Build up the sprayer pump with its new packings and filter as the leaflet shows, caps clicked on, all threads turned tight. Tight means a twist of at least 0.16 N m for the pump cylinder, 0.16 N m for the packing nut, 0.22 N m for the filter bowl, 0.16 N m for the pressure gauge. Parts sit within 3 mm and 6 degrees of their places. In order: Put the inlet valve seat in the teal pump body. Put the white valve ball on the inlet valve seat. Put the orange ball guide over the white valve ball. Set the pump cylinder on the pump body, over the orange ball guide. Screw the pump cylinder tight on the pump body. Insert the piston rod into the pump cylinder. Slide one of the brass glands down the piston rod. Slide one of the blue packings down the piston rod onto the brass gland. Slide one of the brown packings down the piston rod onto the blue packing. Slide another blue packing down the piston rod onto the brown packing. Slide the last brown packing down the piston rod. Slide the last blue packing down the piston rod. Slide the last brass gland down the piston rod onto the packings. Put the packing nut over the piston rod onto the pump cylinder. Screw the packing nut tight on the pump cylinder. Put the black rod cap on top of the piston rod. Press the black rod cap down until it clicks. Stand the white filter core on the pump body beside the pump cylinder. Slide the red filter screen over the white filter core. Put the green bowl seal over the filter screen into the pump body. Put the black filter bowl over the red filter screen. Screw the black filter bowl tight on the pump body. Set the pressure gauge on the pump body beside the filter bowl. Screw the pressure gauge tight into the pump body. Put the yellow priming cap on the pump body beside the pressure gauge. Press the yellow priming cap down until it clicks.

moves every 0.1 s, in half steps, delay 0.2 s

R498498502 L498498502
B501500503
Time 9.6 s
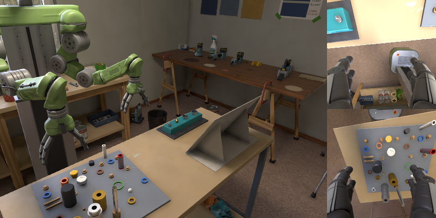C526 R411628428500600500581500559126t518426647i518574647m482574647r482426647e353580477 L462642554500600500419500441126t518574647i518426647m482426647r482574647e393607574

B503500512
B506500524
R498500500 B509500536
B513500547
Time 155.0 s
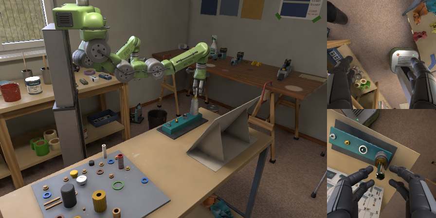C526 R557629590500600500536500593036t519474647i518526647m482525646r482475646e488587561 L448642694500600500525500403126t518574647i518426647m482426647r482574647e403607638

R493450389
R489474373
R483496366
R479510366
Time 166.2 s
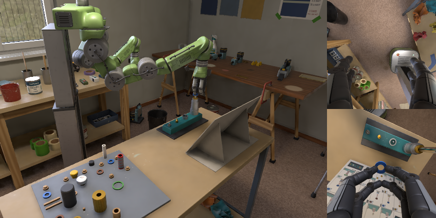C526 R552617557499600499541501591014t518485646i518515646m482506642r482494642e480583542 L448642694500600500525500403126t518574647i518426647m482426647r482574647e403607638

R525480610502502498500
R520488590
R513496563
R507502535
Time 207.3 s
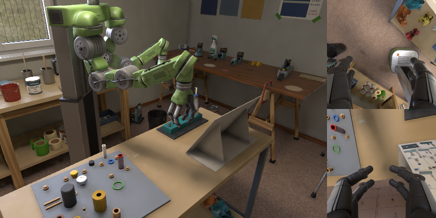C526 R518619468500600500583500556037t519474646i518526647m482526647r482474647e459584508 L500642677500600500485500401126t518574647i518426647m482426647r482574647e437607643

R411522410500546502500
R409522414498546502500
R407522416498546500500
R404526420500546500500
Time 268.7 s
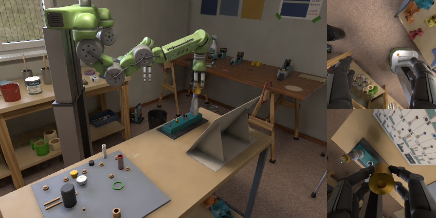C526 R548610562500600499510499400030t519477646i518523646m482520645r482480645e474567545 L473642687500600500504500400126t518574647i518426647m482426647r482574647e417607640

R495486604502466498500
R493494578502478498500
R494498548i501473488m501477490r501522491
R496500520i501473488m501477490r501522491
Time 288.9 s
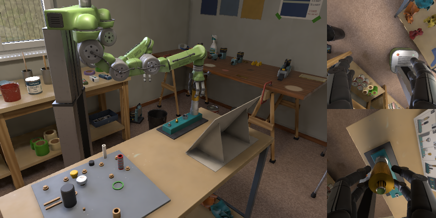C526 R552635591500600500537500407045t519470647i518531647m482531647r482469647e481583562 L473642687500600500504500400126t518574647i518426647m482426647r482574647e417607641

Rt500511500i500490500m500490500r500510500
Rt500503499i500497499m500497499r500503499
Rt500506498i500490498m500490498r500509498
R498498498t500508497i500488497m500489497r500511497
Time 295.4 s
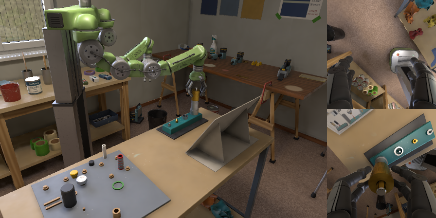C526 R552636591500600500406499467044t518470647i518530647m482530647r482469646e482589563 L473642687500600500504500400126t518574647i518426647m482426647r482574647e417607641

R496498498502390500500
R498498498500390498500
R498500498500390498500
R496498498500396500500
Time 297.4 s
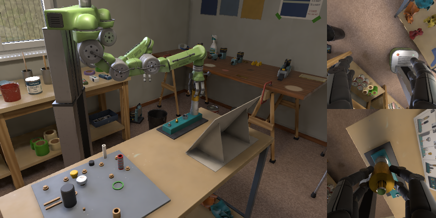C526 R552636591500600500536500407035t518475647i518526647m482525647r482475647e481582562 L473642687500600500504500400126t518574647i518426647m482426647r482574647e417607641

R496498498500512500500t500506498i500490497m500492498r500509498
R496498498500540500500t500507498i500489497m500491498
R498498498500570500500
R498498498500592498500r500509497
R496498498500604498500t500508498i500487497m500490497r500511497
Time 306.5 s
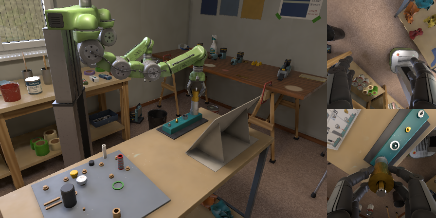C526 R552636591500600500400500510029t519477646i518522646m482521645r482478645e482591563 L473642687500600500504500400126t518574647i518426647m482426647r482574647e417607641

R496496496500612500500
R496496496500612500500
R494496496500610500500
R494496496500610500500
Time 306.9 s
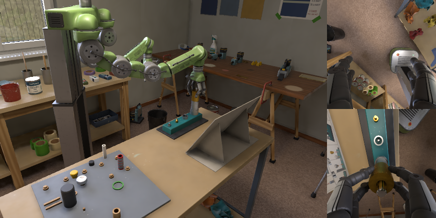C526 R553636591500600500446500584029t519478646i518522646m482521645r482478645e483593563 L473642687500600500504500400126t518574647i518426647m482426647r482574647e417607640

R494496497500610500500
R494496497500610500500
R494496497502610500500
R494496497502610500500
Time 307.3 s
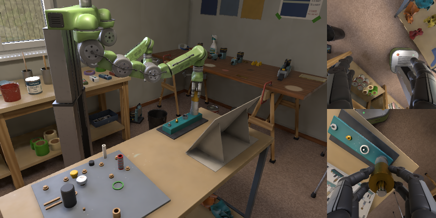C526 R553636591500600500523500597029t519478645i518522646m482521645r482479645e483594563 L473642687500600500504500400126t518574647i518426647m482426647r482574647e417607640

R494496497500610500500
R494496497500610500500
R496496498500612500500
R496496498500608500500
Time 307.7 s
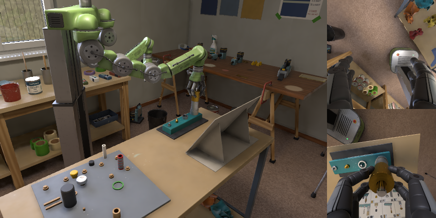C526 R553636591500600500580500560029t519478645i518522646m482521645r482479645e483595563 L473642687500600500504500400126t518574647i518426647m482426647r482574647e417607640

R494498501502596500500m500486495r500513495
R496498504500574500500t500516495m500492498r500510496
R496498506500540500500
Ri500479493r500507498
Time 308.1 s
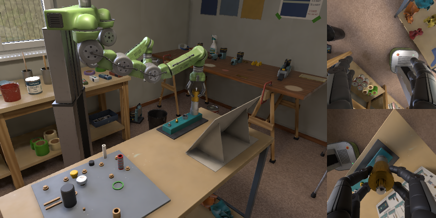C526 R552636590500600500599500484034t518474646i518524646m482517644r482484644e483595563 L473642686500600500504500400126t518574647i518426647m482426647r482574647e417607640

hold
R497496506500504500500
hold
hold
Rt500510497i500487496m500496499r500503498
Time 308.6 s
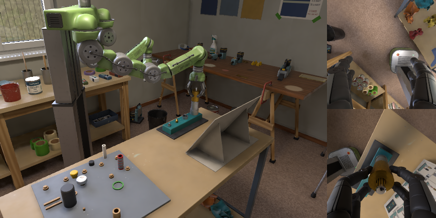C526 R552636590500600500597500474034t518474646i518524646m482516644r482485644e483594563 L473642686500600500504500400126t518574647i518426647m482426647r482574647e417607641

Rt500502500i500498500m500499500r500501500
Rt500499500i500501500m500501500r500499500
Rt500499500i500501500m500502500r500499500
Rt500499500i500502500m500502500r500498500
R497498508t500498500i500502500m500503500r500497500
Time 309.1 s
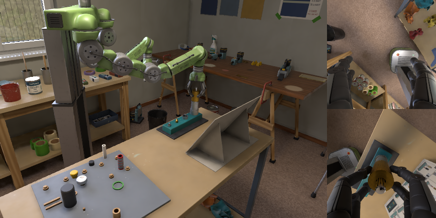C526 R552636590500600499596500473039t518472647i518526646m482517644r482484645e483594563 L473642686500600500504500400126t518574647i518426647m482426647r482574647e417607641

Rt500496500i500505500m500510501r500490501
Ri500504500m500513502r500486501
Rt500499500i500502500m500513502r500485501
Rt500501500m500507501r500492501
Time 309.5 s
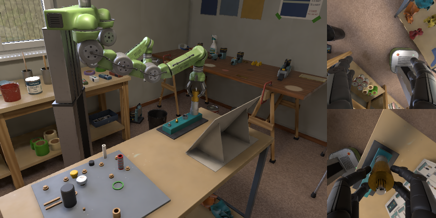C526 R552636590500600500596500472045t518469647i518530646m482523645r482477645e483594563 L473642686500600500504500400126t518574647i518426647m482426647r482574647e417607641

Rm500501501r500498501
Rr500502500
hold
Rm500499500
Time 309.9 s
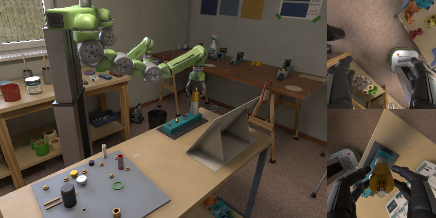C526 R552636591500600500596500473046t518469647i518531646m482532647r482468647e483594563 L473642687500600500504500400126t518574647i518426647m482426647r482574647e417607641

Rr500501500
R496490500t500505500i500496501m500495500r500504501
R496472498i500495501
R496454496i500495500r500505500
R497446490t500505499i500494499m500494499r500506499
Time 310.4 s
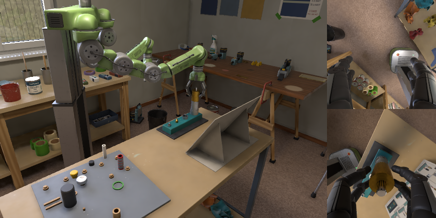C526 R552636591500600500596500473044t518470647i518530647m482530647r482470646e483594563 L473642687500600500504500400126t518574647i518426647m482426647r482574647e417607641

R495442486500502500500t500501500i500499500m500499500r500502500
R495442484
R493448467500506500500i500501500r500499500
R491454443500510500500
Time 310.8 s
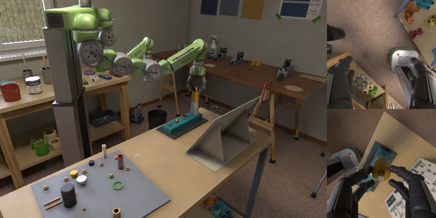C526 R552626590500600500596500472033t518476646i518524647m482524646r482476646e485590563 L473642687500600500504500400126t518574647i518426647m482426647r482574647e417607641

R488458427500514500500
R488464409500518500500
R485478390500522500500
R486494378500524500500e475488436
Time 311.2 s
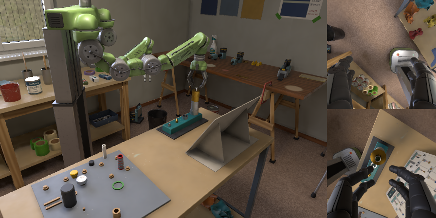C526 R552617582500600500594500467035t518475647i518525647m482525647r482475646e483582558 L473642687500600500504500400126t518574647i518426647m482426647r482574647e417607641

R486508376500524500500e477496438
R486520378500524500500e481512440
R484532380500524500500e485526444
R486540384498524500500e486534447
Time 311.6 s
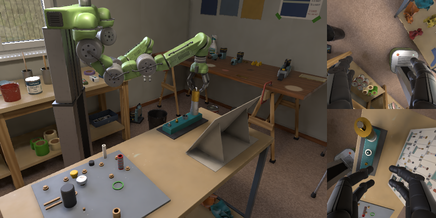C526 R549614559500600500588500453035t518475647i518525647m482525647r482475646e477579545 L473642687500600500504500400126t518574647i518426647m482426647r482574647e417607641

R487548389498522500500
R488556403500520500500
R489560419500518500500
R493556445
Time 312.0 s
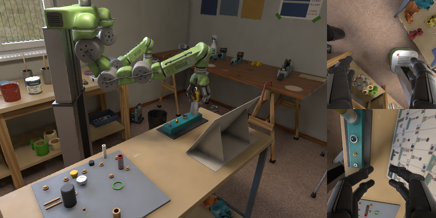C526 R547623532500600500577500437035t518475647i518525647m482525647r482475646e473586533 L473642687500600500504500400126t518574647i518426647m482426647r482574647e417607641

R494546471498504500500
R497528492
hold
R498498500
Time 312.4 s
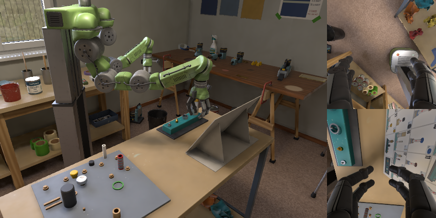C526 R545635519500600500572500430035t518475647i518525647m482525647r482475646e472596528 L473642686500600500504500400126t518574647i518426647m482426647r482574647e417607641

hold
hold
R498490500 L498492500
R498476500e502474500 L498476500e502478500
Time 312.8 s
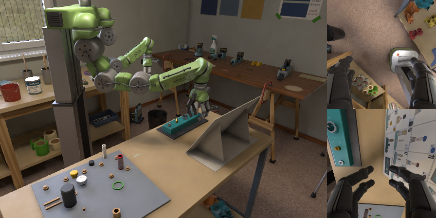C526 R545636519500600500572500430035t518475647i518525647m482525647r482475646e472597527 L473642687500600500504500400126t518574647i518426647m482426647r482574647e417607641

R498458500e502456500 L498460500e500460500
R496446500e502446500 L498448500e502450500
R496446502e502448500 L496446500e500452500
R496448500e502450500 L498446500e500454500
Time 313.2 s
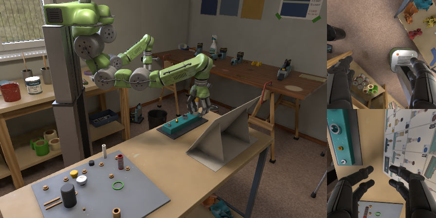C526 R546630519500600500572500430035t518475647i518525647m482525647r482475646e472592528 L473636687500600500504500400126t518574647i518426647m482426647r482574647e417602641

R498456500e502456500 L498456500e502456500
R498472500e502468500 L498472498e502468500
hold
hold
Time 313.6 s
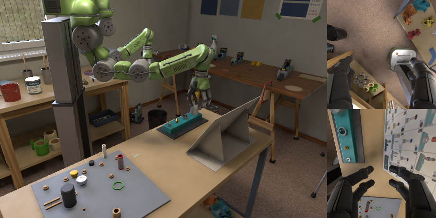C526 R545620519500600500572500430035t518475647i518525647m482525647r482475646e472581528 L473626687500600500504500400126t518574647i518426647m482426647r482574647e417592641

hold
hold
L498498500
B500502500
B502512500
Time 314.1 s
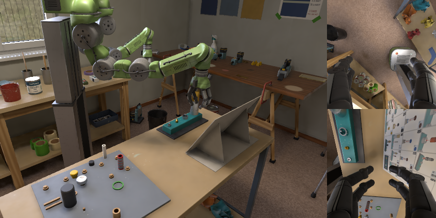C526 R545620519500600500572500430035t518475647i518525647m482525647r482475646e472580528 L473626686500600500504500400126t518574647i518426647m482426647r482574647e417591640

B505527500
B507540500
B507545500
B507543500
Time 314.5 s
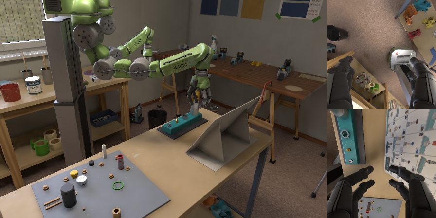C526 R546620524500600501572500430035t518475647i518525647m482525647r482475646e472580533 L473625691500600501504501400126t518574647i518426647m482426647r482574647e418591646

B506533500
B503517500
hold
R494502475 L496488478 B500500500
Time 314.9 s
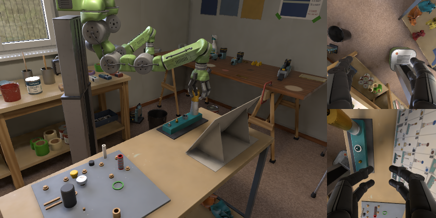C526 R549619546500600498572499430035t518475647i518525647m482525647r482475646e475580550 L476627713500600499504499400126t518574647i518426647m482426647r482574647e420591663

L495494488
R499498508
hold
hold
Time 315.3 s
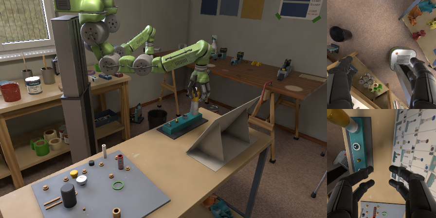C526 R548620541500600500571500430035t518475647i518525647m482525647r482475646e475580551 L475625708500600501503501400126t518574647i518426647m482426647r482574647e420591664

hold
hold
hold
hold
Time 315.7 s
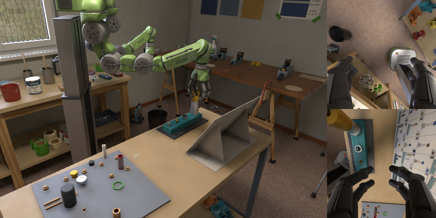C526 R549620545500600499572499430035t518475647i518525647m482525647r482475646e475580552 L476626712500600500504500400126t518574647i518426647m482426647r482574647e420591665

hold
hold
hold
hold
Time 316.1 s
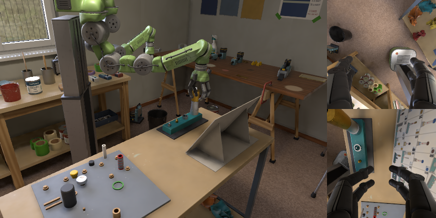C526 R548620543500600500572500430035t518475647i518525647m482525647r482475646e475580552 L476626710500600500504500400126t518574647i518426647m482426647r482574647e420591664

hold
hold
R494498496
R486494481500502500500 L502498502
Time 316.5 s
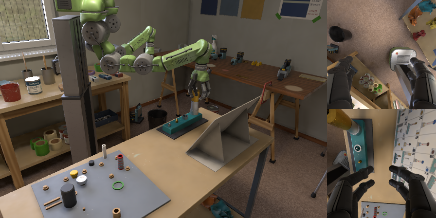C526 R549620544500600500572500430035t518475647i518525647m482525647r482475646e475580552 L476626711500600500504500400126t518574647i518426647m482426647r482574647e420591665

R473492462500504500500 L509498509
R455498438500508500500 L519500518
R439506417500514500500 L524500522
R426514405502518500500 L530498527
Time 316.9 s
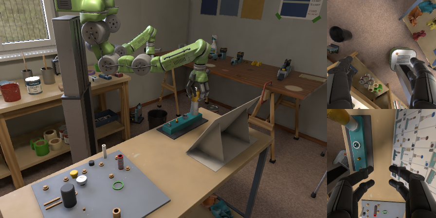C526 R545619538500600500570499429035t518475647i518525647m482525647r482475646e473580550 L477626712500600500504500400126t518574647i518426647m482426647r482574647e421591665

R416516401500518502500 L536496529
R410520404500518502500 L537498531
R407522410500518502500 L537500531
R403522413500518502500 L533500531
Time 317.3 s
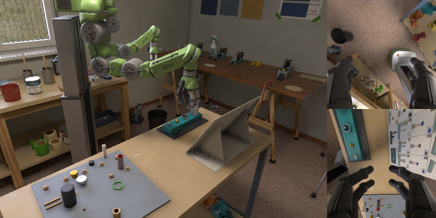C526 R529622518501600500561500421035t518475647i518525647m482525647r482475646e462584543 L485626718499600500504500400126t518574647i518426647m482426647r482574647e428590671

R399524417498516502500e437518487 L530498527
R394526423498516502500e436516493 L520498520
R390528428500518502500 L513498513
R387528432500518502500
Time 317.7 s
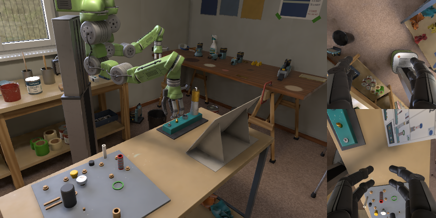C526 R509627500501600500551500414035t518475647i518525647m482525647r482475646e448589539 L492626724499600500504500400126t518574647i518426647m482426647r482574647e436590677

R387530438500518502500
R384530444500518502500
R382532450500518502500
R379534456498518502500e450520516
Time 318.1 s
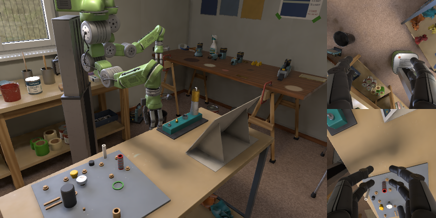C526 R486633487501600501539500408035t518475647i518525647m482525647r482475646e436593538 L493626725500600500504500400126t518574647i518426647m482426647r482574647e437590679

R379536462498518502500e454518518
R376538467500520502500e460518521
R376540473500520502500
R377544480500520500500
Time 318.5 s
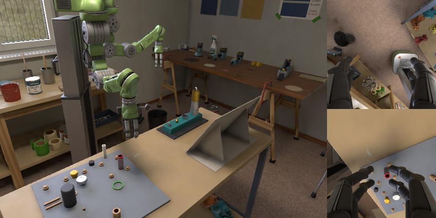C526 R461640478501600500527500404035t518475647i518525647m482525647r482475646e425598541 L493626725500600500504500400126t518574647i518426647m482426647r482574647e438590679

R377546485500520500500
R378550492500520502500
R382554496500520504500
R393560503500518502500e486518521
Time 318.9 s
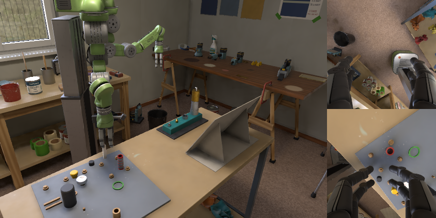C526 R436649474501600500512500401035t518475647i518525647m482525647r482475646e418603546 L493626725500600500504500400126t518574647i518426647m482426647r482574647e438590679

R409562506500516502500
R437556505500510502500
R466542503
R486524501498502502500
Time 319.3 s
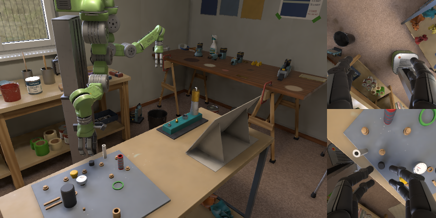C526 R415662474501600501500501400035t518475647i518525647m482525647r482475646e415607550 L493626725500600500504500400126t518574647i518426647m482426647r482574647e438590679

hold
hold
hold
hold
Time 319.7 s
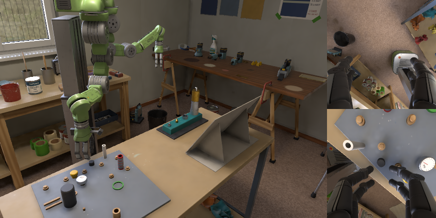C526 R412666474500600500498500400035t518475647i518525647m482525647r482475646e415609551 L493626725500600500504500400126t518574647i518426647m482426647r482574647e438590679

R498500500 L498498500
R498502502
R500502504 L496498500
L496498500
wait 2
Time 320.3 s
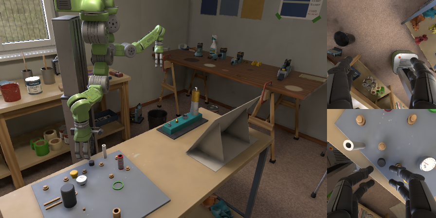C526 R412666475500600500498500400035t518475647i518525647m482525647r482475646e415609551 L493626725500600500504500400126t518574647i518426647m482426647r482574647e438590679

R498516500
R498532498502500498500
R498540498
R500540498
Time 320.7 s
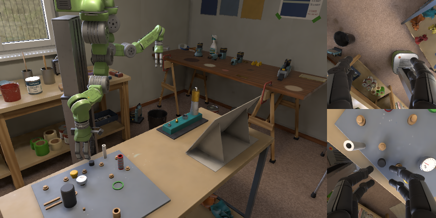C526 R413667475500600500498500400035t518475647i518525647m482525647r482475646e415610552 L493626725500600500504500400126t518574647i518426647m482426647r482574647e437590679

R498534500
R498526500
R498514500
hold
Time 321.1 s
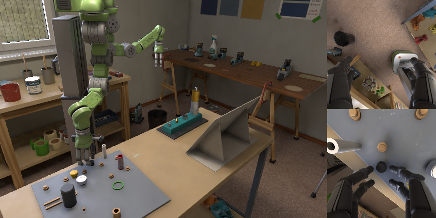C526 R413675474500600501498501400035t518475647i518525647m482525647r482475646e415612551 L493626725500600500504500400126t518574647i518426647m482426647r482574647e437590679

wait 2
Rt500503500i500497500m500497500r500502500
Rt500506500i500495500m500495500r500508500
Ri500495500m500495500r500506500
Rt500506500i500495500m500495500r500505500
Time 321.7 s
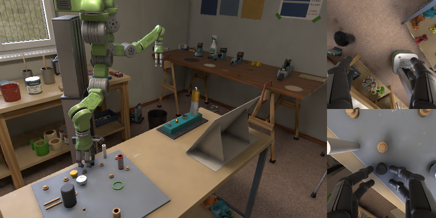C526 R413677475500600501498501400034t518475647i518525647m482525647r482475646e415613551 L493626725500600500504500400126t518574647i518426647m482426647r482574647e437590679

Rt500505500i500495500m500495500r500505500
Rt500502499i500498499m500498499r500501499
Rt500505498i500492497m500493498r500506498
Rt500509496i500485494m500488495r500511495
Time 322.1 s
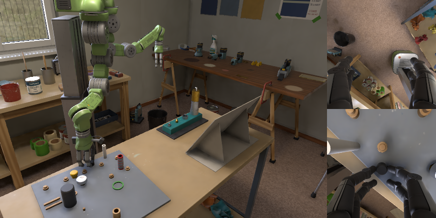C526 R413677475500600501498501400023t518482647i518521647m482519647r482482646e415613551 L493626725500600500504500400126t518574647i518426647m482426647r482574647e437590679

Rt500512495i500482493m500486494r500514494
Ri500484494m500490496r500510496
Rt500512495i500483494m500494498r500506498
Rt500512496m500496499
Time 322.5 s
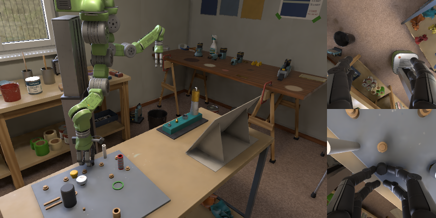C526 R413677475500600501498501400021t518482646i518519646m482508643r482492642e415613551 L493626725500600500504500400126t518574647i518426647m482426647r482574647e437590679

hold
hold
hold
hold
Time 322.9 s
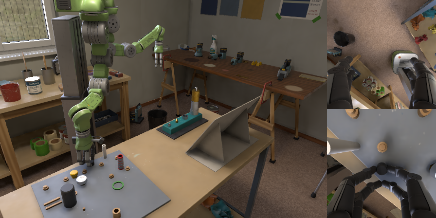C526 R413677475500600501498501400020t518483646i518519646m482507642r482494642e415613551 L493626725500600500504500400126t518574647i518426647m482426647r482574647e437590679

R498496500
R498476500
R502454498
R523436488500494500500
R550428478500488500500
